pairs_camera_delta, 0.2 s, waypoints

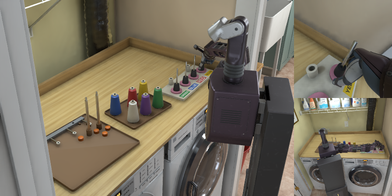R 302 -180 2224, -33 70 63, 44 -48 76, 39, tips 13 4 104, 12 75 105, 5 37 60, -9 34 52, -18 33 48. Base. Camera 1054, 0 -85 -52

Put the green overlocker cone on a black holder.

position x=+0 y=-9 z=-5 grip=+1 thumb thumb_x=+0 thumb_y=+0 thumb_z=+0 index index_x=+0 index_y=+0 index_z=+0 middle middle_x=+0 middle_y=+0 middle_z=+1 ring ring_x=+0 ring_y=+0 ring_z=+2 little little_x=+0 little_y=+0 little_z=+1 | base forward=+0 left=+0 turn_left=+0.0
